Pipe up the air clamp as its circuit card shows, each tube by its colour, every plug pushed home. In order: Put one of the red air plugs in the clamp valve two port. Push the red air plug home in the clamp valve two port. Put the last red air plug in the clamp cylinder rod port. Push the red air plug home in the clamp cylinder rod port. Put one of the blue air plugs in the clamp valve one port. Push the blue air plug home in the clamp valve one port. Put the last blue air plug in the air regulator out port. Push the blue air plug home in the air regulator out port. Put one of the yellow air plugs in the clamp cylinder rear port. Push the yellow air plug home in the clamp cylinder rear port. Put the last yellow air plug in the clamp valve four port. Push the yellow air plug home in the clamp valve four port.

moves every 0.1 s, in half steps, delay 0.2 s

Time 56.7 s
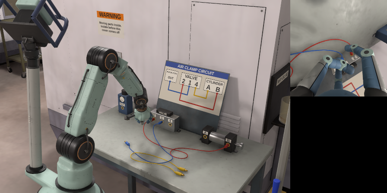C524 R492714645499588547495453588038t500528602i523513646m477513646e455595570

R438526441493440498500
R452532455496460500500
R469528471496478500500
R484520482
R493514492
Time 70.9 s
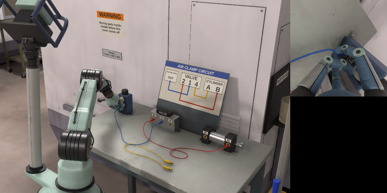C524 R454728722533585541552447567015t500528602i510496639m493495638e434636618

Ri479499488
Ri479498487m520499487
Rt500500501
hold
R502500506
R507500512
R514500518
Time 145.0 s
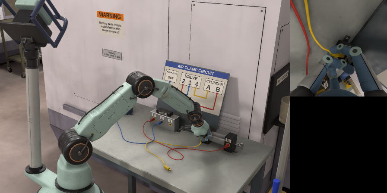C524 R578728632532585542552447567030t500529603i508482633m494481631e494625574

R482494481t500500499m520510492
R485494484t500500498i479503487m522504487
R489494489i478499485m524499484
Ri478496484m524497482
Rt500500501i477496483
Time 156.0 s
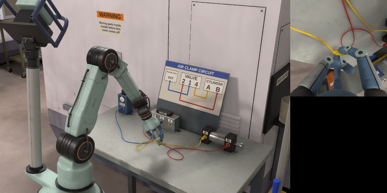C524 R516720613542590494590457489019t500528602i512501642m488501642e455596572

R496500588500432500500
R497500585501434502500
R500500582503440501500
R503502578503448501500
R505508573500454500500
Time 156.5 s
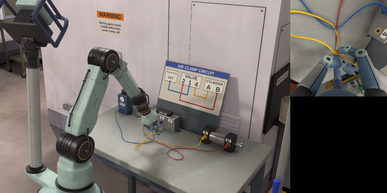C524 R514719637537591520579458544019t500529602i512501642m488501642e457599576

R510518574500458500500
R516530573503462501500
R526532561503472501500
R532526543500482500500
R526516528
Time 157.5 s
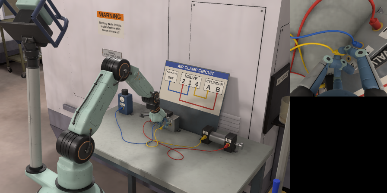C524 R522727662526591533556458571019t500529602i512501642m488501642e467612589

hold
R509498496
R521496494502498499500
R525496497
R523496499
R517498506
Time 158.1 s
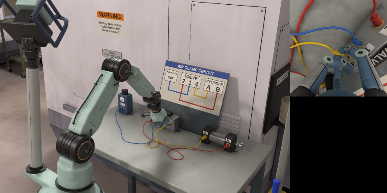C524 R525727661526590534556457571019t500529602i512501642m488501642e469613588

R510500509
R508500510
R508500510
R509500512
R510498513
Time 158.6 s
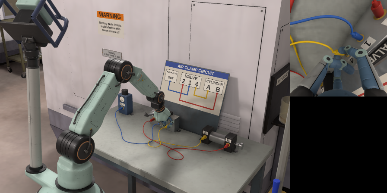C524 R529726663526590534556457571019t500529602i512501642m488501642e471615589

R510500513
R510500515
R510502513
hold
R503500503
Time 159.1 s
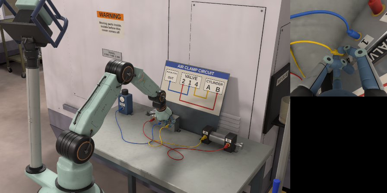C524 R531727666526591533556458572019t500529602i512498641m488498640e472617591

R500498500
R500500500
hold
hold
Ri509505498m491505498
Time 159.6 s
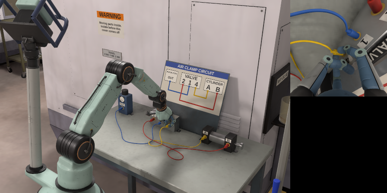C524 R531726666526590534556457571019t500529602i512498641m488498641e472617591

hold
Rt500500499i509505498m491505498
Ri512508503m488508503
Ri504507506m497507506
Ri497504505m504505505
Ri494502504m507502504
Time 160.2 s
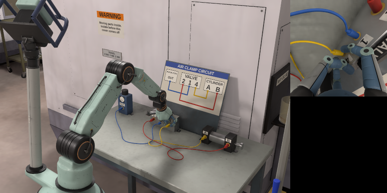C524 R531727666526590534556457571036t500529601i524507641m476507641e472617591

Rt500500501i495501503m504501503
hold
Rm500501502
hold
Ri500501500
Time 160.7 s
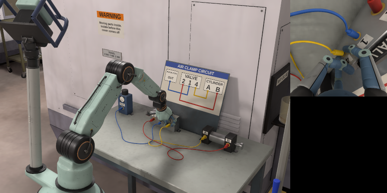C524 R531727666526590534556457571031t500529602i518510646m481510647e472617591

R497500499m501500500
R492502490505500496500
R486506482510500492500
R485506478512500491500
R486504482510500492500
R491504488507500495500
R495502493504500499500
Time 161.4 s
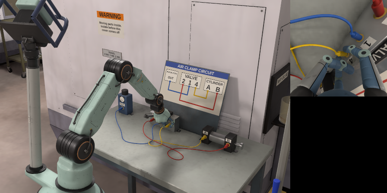C524 R528727662531586540553449568031t500528602i518511646m482510647e469613588

hold
hold
hold
hold
Ri492495500m508495500
Ri481489490m519489489
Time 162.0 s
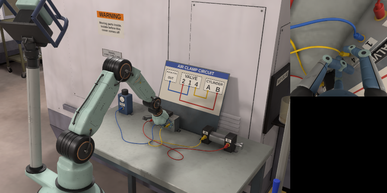C524 R528728661532585542552447567031t500529602i518511646m482510647e469612587

Ri481489489m519489489
Ri481490487m519490487
Ri481492486m519493486
Ri480494486m520495486
Ri481495487m519496487
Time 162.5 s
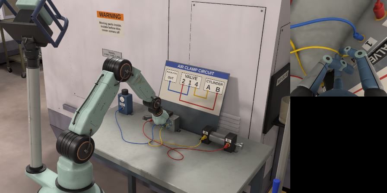C524 R528728662532585542552447567015t500529602i509502642m491501642e469612587

hold
Ri481496488
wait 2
R504500505
R510500515
R516500524
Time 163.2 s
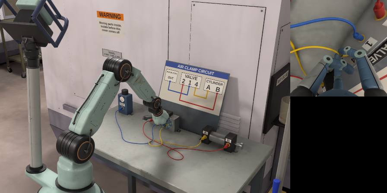C524 R528728662532585542552447567014t500528602i509500641m492500641e469613588

R523500532
R527500535t500500499i482503491m518503491
R527498536i481505492m519506492
R523496532
R522496528t500500501m519510494
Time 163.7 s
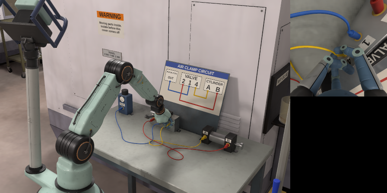C524 R532728667532586541553448568024t500529601i508486635m491486635e471616590

hold
hold
R509498512
R500500500
R492500490
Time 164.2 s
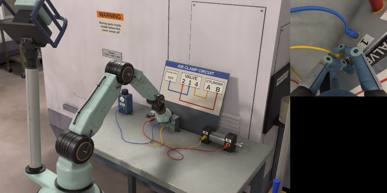C524 R532728667532585541552448567025t500529603i508486635m491486635e472616590

R488500485
R489500487
R493500492t500500499i481501489m520502489
Ri480497487m520498487
Rt500499500
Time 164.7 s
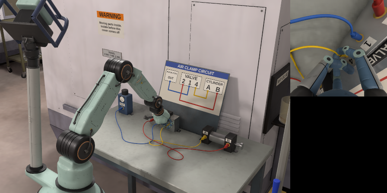C524 R529728664532585542552447567014t500529602i508498641m491498640e470614589

Rt500500501
hold
Ri503503501m498503500
Ri509505499m491505499
Rt500500499i509505499m491505499
Ri510505498m491505498
Ri514510504m486510504
Ri509509506m492509506
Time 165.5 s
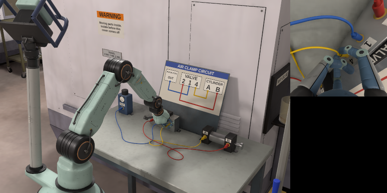C524 R529728663532585542552447567024t500529602i515503640m484502639e470614588

Ri504507505m497507505
Rt500500501i500504504m501504504
Ri498502502
hold
hold
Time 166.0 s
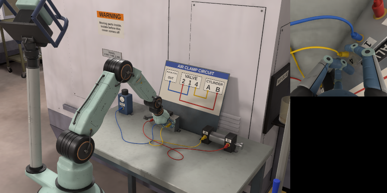C524 R529728663532585542552447567039t500529603i524513646m476513646e470614588

R487474484t500488519i497498500m504499500
R473446465t500454540i507504500m493505500
R461430451496500501500t500433540i518510500m482511500
R453426441493500505500t500428525i528516500m472517500
R448424434488502509500t500440509i533519500m467519500
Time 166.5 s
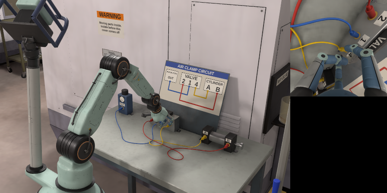C524 R524718657532585541552448567032t500492639i528516647m472516647e464605581

R447428433485502512500t500450501i533519500m468518500
R445432432485500512500i524514499m476514499
R445436432485500510500
R452448439488500509500t500494499
R462460453492500507500
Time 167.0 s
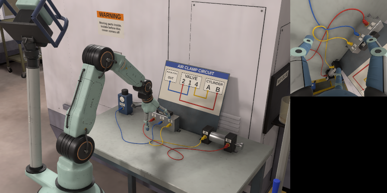C524 R508698636524592530557461572142t500419647i570540647m430541646e449591563

R475474469t500500499
R486486482496500501500t500501500
R493494492
hold
hold
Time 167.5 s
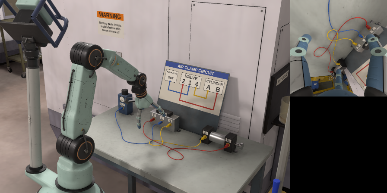C524 R502693630522594527558465574142t500418646i571541647m429541646e443587555

hold
hold
hold
hold
hold
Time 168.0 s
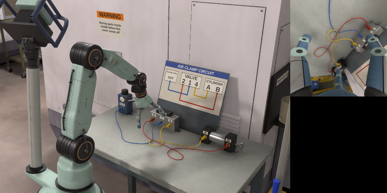C524 R502693630522594527558465574142t500418646i571541647m429541646e443587555

hold
hold
hold
hold
hold
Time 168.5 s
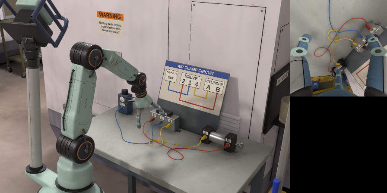C524 R502693630522594527558465574142t500418646i571541647m429541646e443587555

done
